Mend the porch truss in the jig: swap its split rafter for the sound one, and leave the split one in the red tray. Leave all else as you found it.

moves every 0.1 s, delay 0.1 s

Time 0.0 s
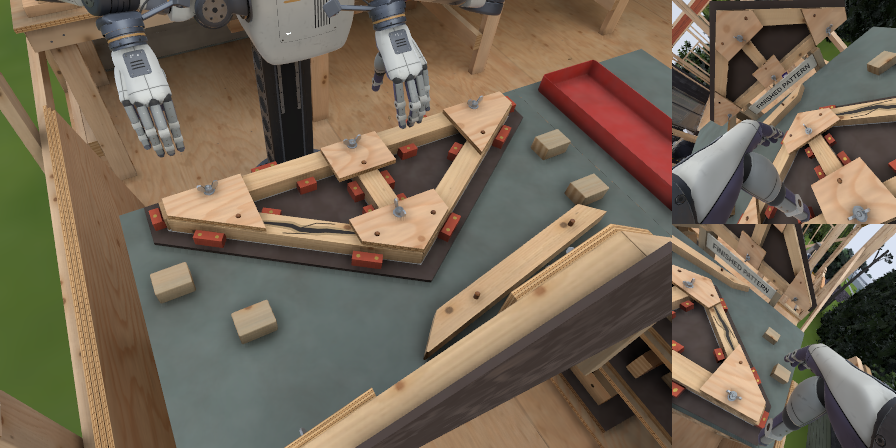C552 R429642414500600500542500409096t515488623i521606624m504606625r487607622l472604602e358613490 L530648438500600500457500591096t515512623i521394624m504394625r487393622l472396602e583627507

hold
B500500495
B500500482
B500500465
B500500450
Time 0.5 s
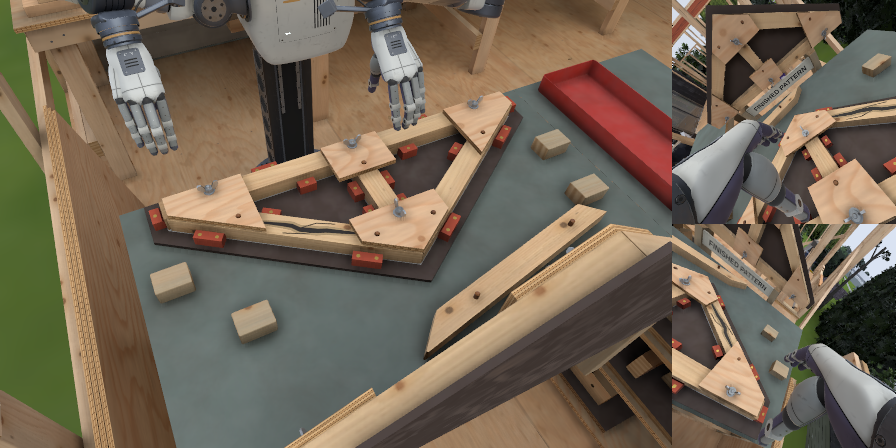C552 R422642417500600500538500407096t515488623i521606624m504606625r487607622l472604602e355613496 L524648435500600500462500593096t515512623i521394624m504394625r487393622l472396602e580627502

B500500439
B500500433
B500500433
B500500439
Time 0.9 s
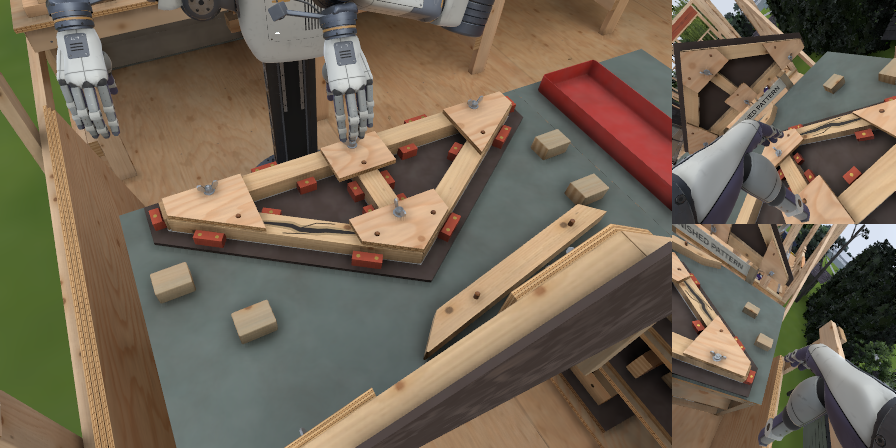C552 R391642431500600500517500402096t515488623i521606624m504606625r487607622l472604602e344613519 L495648428500600500482500598096t515512623i521394624m504394625r487393622l472396602e566627483

B500500450
B500500465
B500500482
hold
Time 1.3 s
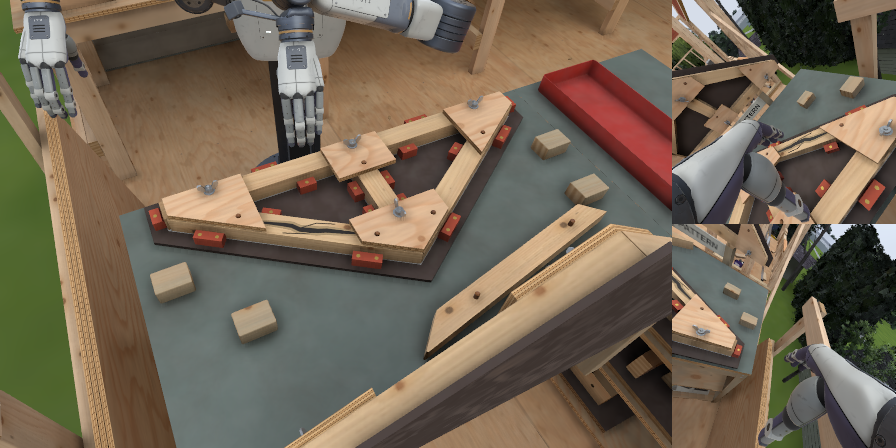C552 R380642439500600500509500400096t515488623i521606624m504606625r487607622l472604602e339613534 L482648426500600500491500600096t515512623i521394624m504394625r487393622l472396602e556627473

hold
hold
hold
hold
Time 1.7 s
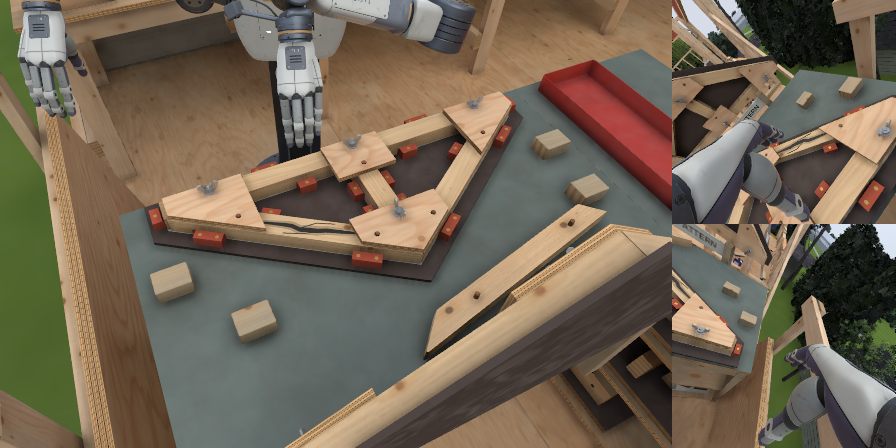C552 R380642438500600500509500400096t515488623i521606624m504606625r487607622l472604602e339613533 L483648426500600500491500600096t515512623i521394624m504394625r487393622l472396602e557627473

hold
Li499500500m500510500r500504501
Li497500500m500534493r500524499l501512505
Li495500500m501555471r501557481l505543504
Li495500500m502548457r502559455l507562480
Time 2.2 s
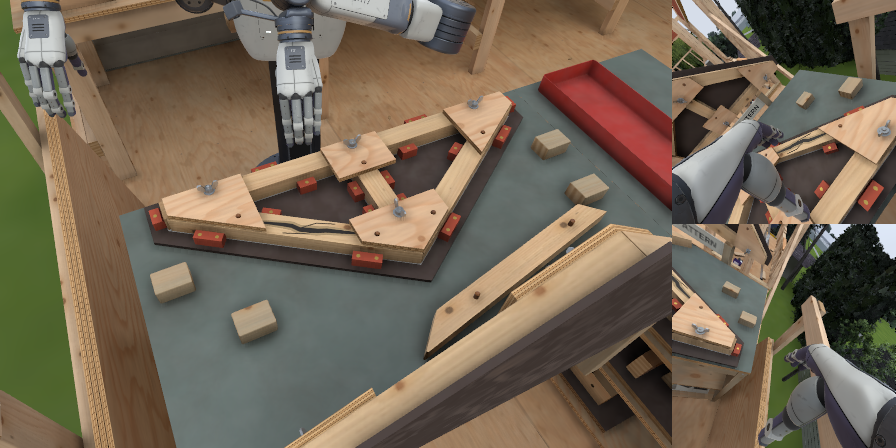C552 R380642438500600500509500400096t515488623i521606624m504606625r487607622l472604602e339613533 L483648426500600500491500600085t515512623i518395624m504431616r487423619l474413608e557627473

Lm502526462r502537451l505549456
Lm501507480l503521459
Lm501503492r501501489l501502478
Lm500500495l500499492
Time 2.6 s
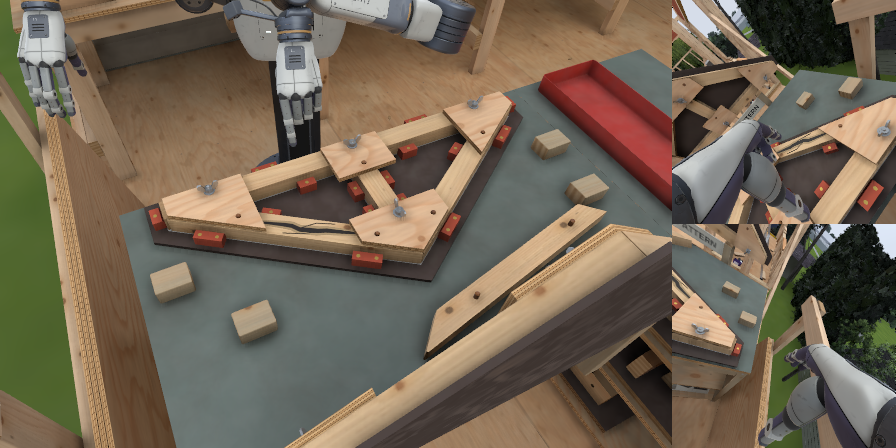C552 R380642438500600500509500400096t515488623i521606624m504606625r487607622l472604602e339613534 L483648426500600500491500600072t515512623i515395624m506456578r490460571l479462564e557627473

Lm500500496r500500498
Ri499500500m500496500 Lr500500498l500499497
Ri497500500m500476497r500484501l500495502 Lr500500498
Ri496500500m501450480r500456492l502471507 Lr500500498
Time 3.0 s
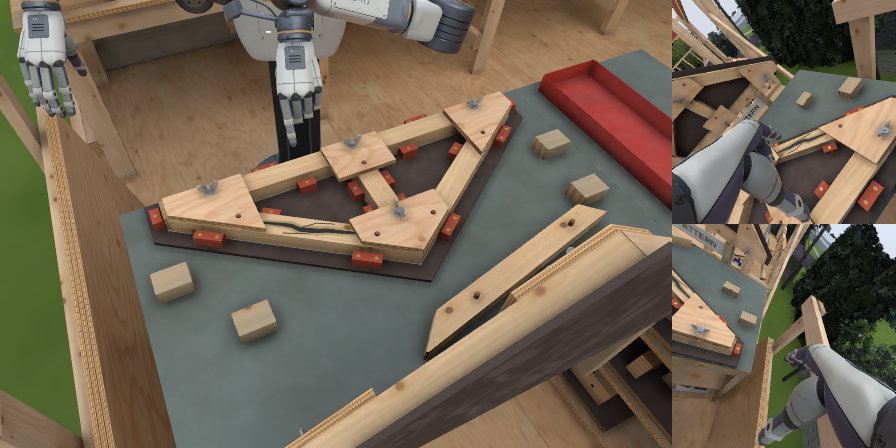C552 R380642438500600500509500400096t515488623i521606624m504603625r487606622l472604602e339613534 L483648426500600500491500600072t515512623i515395624m506456574r490460569l479461560e557627473

Ri495500500m502446456r502438465l506442491 Lr500500498
Rm502466457r503453448l507442463
Rm501488474r502479458l505468455
Rl501493467
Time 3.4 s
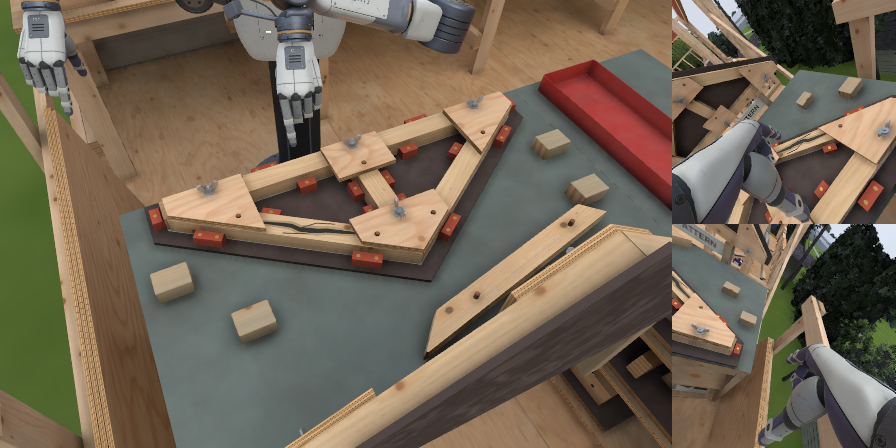C552 R380642438500600500509500400072t515488623i515605624m506545581r490540579l479539582e339613534 L483648426500600500491500600072t515512623i515395624m506456574r490460567l479460559e557627473

Rm500499495l500500490
Rr500500498l501500498
Rr500500498l501500498
Rl500500498
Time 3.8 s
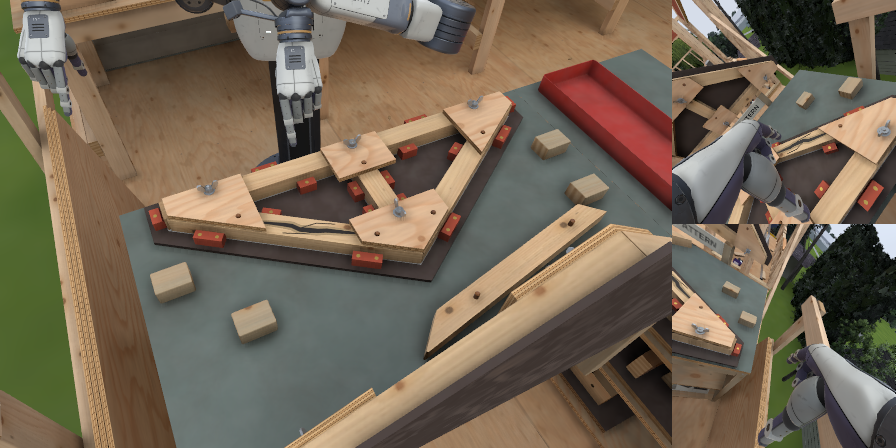C552 R380642438500600500509500400072t515488623i515605624m506544575r490539568l479538561e339613534 L483648426500600500491500600072t515512623i515395624m506456574r490460567l479460559e557627473

R498501501r500500498
R496502501500501499500r500501499l500501499
R494504502500501498500e497507504
R492506502500501497500r500501499e496509506
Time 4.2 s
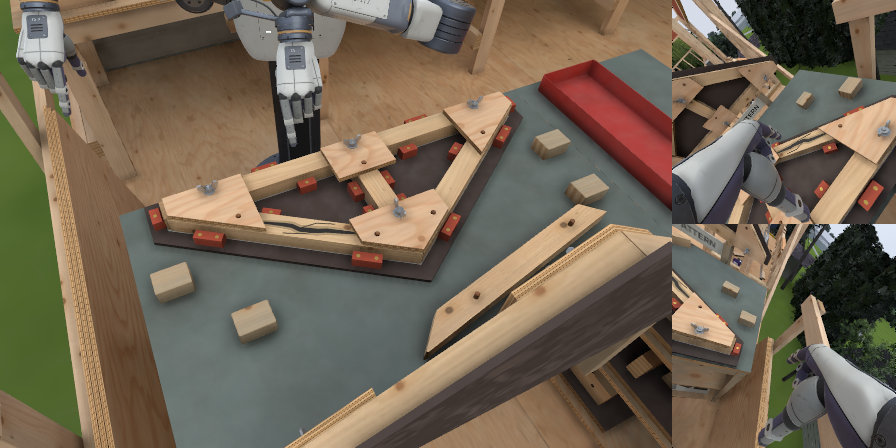C552 R379643439501600500508500400072t515488623i515605624m506544574r490540567l479539560e339615534 L483648426500600500491500600072t515512623i515395624m506456574r490460567l479460559e557627473

R491507502499501496500e496511506
R491508502499502496500e495514506
R492510502500501495500e494517505
R493512502500501495500e494519504
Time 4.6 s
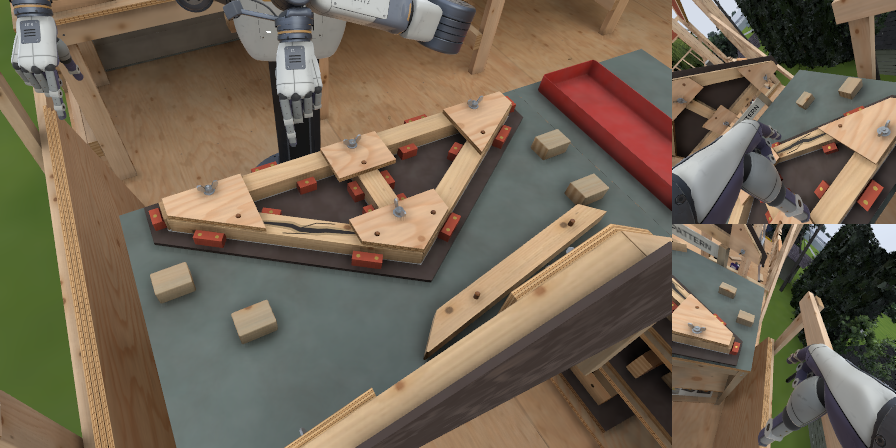C552 R375646440508600499506499400072t515488623i515605624m506544574r490540566l479539560e336621537 L483648426500600500491500600072t515512623i515395624m506456574r490460567l479460559e557627473

R495514501500500494500e495520502
R498516500500499494500e495523501
R501517498500498494500e495525499
R506517497500497494500e496525495
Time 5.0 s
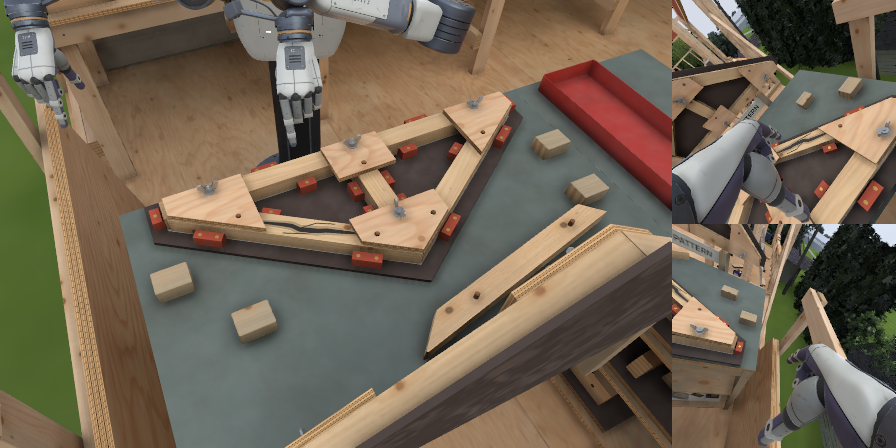C552 R375652440516599499507498400072t515488623i515605624m506544574r490540566l479539560e334630537 L483648426500600500491500600072t515512623i515395624m506456574r490460567l479460559e557627473

R511517495500496494500e497525491
R516517493500495494500e498525488
R520516491500494494500e499523484
R525515491500493495500e501523481
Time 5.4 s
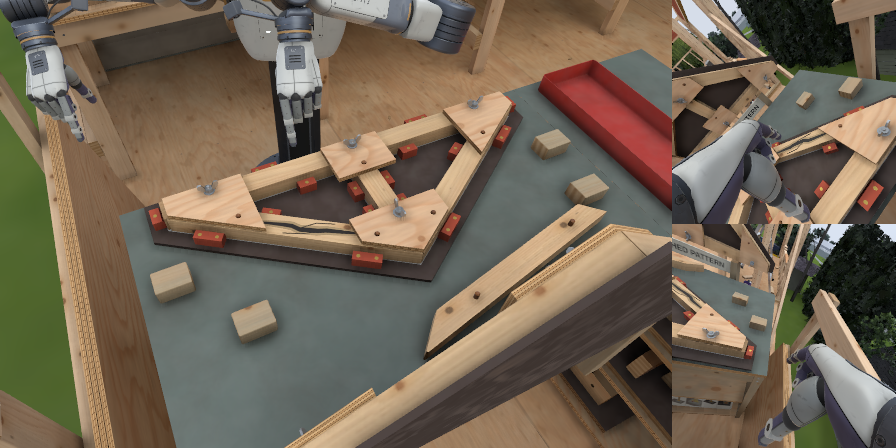C552 R381659437525597501514497401072t515488623i515605624m506544574r490540566l479539560e334640532 L483648426500600500491500600072t515512623i515395624m506456574r490460567l479460559e557627473

R530513490500491496500e503519477 Le500499501
R534510490499490497500e503515475
R538506488498489499500e506510471 Le500501500
R540505489499488500500e506506470
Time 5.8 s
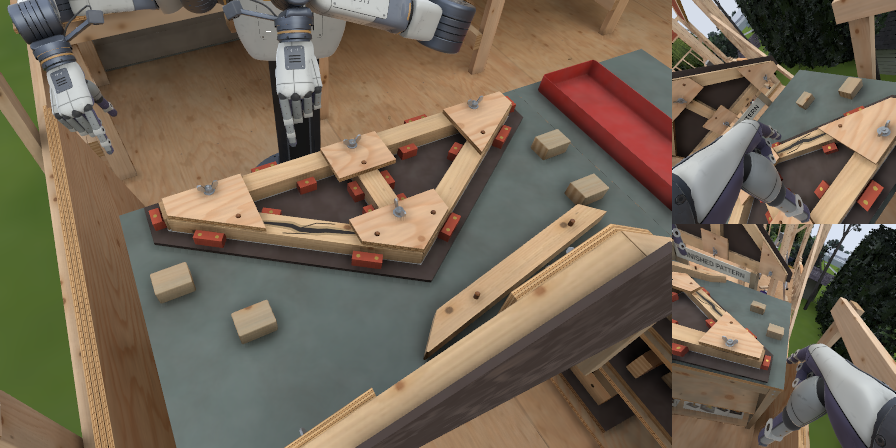C552 R395664433529596503527495404072t515488623i515605624m506544574r490540566l479539560e335647522 L483648426500600500491500600072t515512623i515395624m506456574r490460567l479460559e557627473

R538502491499489501500e507501472
R538501494498489502500e509499472
R537499495497489504500e509495473
R534498496497489505500e510490474
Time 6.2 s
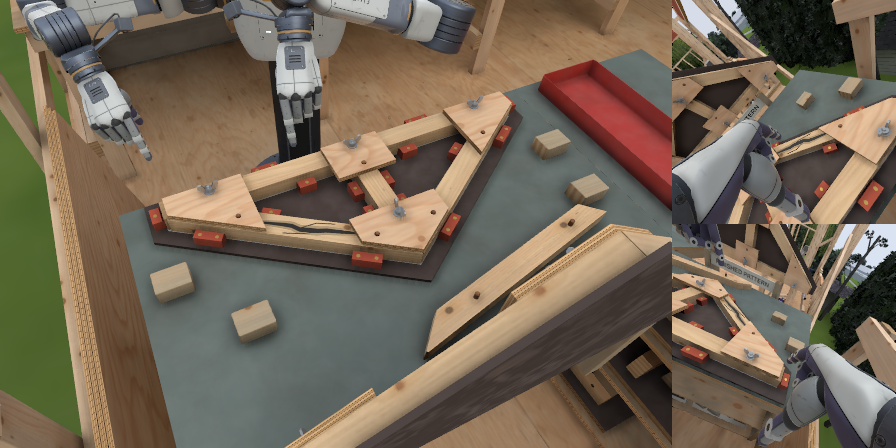C552 R412664430524597505544494411072t515488623i515605624m506544574r490540566l479539560e339647510 L483648426500600500491500600072t515512623i515395624m506456574r490460567l479460559e557627473

R532497496498490506500e510486476 Le501499501
R529497498498491506500e511485478
R525496499497492507500e510485482
R521497499497493507500e510483484
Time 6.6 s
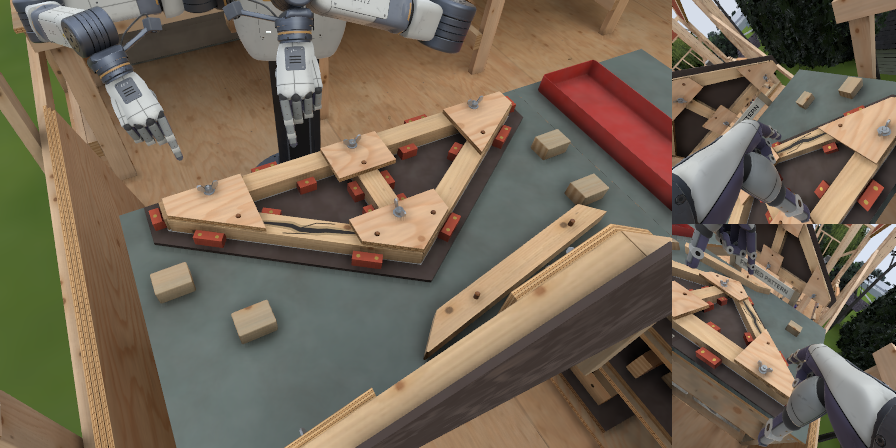C552 R424663429513599504556496417072t515488623i515605624m506544574r490540566l479539560e344641501 L483648426500600500491500600072t515512623i515395624m506456574r490460567l479460559e557626473

R518497499497494507500e509482487
R515497499498495506500e508484489
R511498500498495506500e507485492
R508498500498496505500e506487494
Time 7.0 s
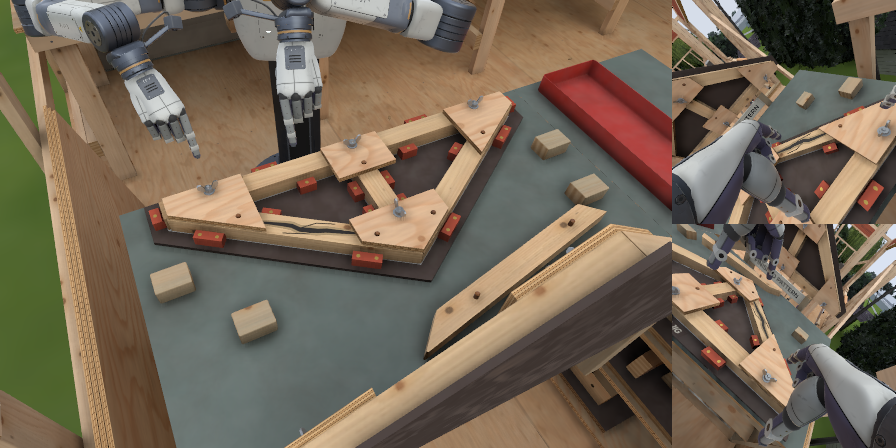C552 R429662429505600502562499421072t515488623i515605624m506544574r490540566l479539560e347634496 L483648426500600500491500600072t515512623i515395624m506456574r490460567l479460559e557626473

R506497500498497504500e504491496
R505498500499498503500e504493496
R503500500499499502500e502496498
Re501496500
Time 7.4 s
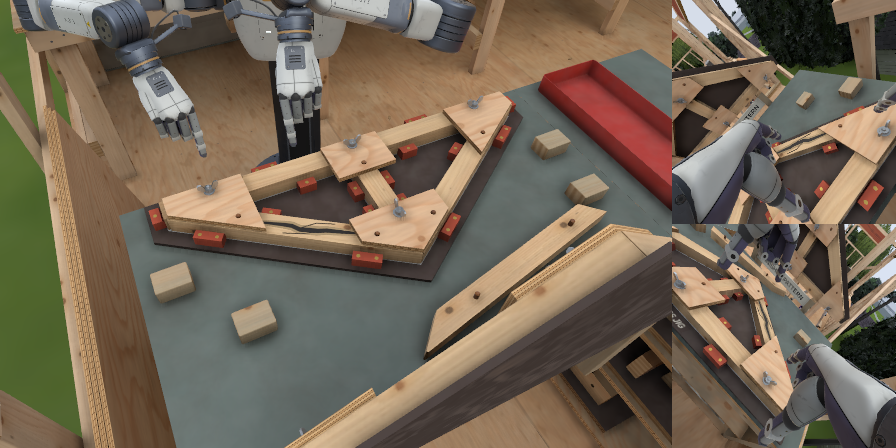C552 R431661429500600500564500423072t515488623i515605624m506544574r490540566l479539560e349630494 L483648426500600500491500600072t515512623i515395624m506456574r490460567l479460559e557626473

R500500500
hold
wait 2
Rt500501501i500498501 L501501500t500499501i500502501
R500502500t500512502i500483502 L507504498t500488502i500517502
